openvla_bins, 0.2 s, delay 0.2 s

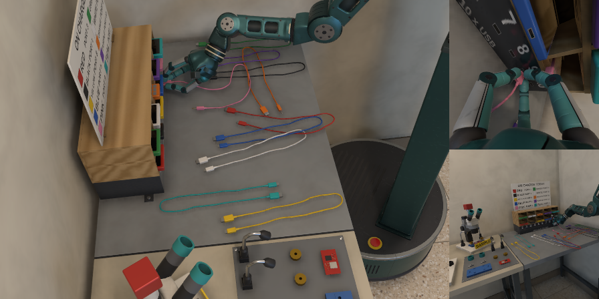R -167 -205 1464, -87 33 36, -30 -94 13, 10, tips 0 -15 152, 7 4 152, -14 8 154. Base. Camera 1058, -6 -62 -78

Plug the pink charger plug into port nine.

127 128 129 128 128 128 0 128 128 128 128 128 128 128 128 128 128 128 128
